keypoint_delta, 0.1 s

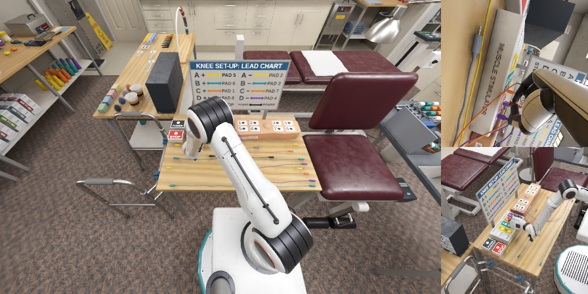R -11 767 690, 80 36 48, -50 -5 87, 0, tips 22 53 155, 26 78 159, 9 64 88, -14 61 79, -31 59 72. Base. Head 0 54. Camera 864, 0 81 58, 100 0 0

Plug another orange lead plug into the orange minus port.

R499501498499503501499503501t503511495i502488494m500500500r500500500l501500500
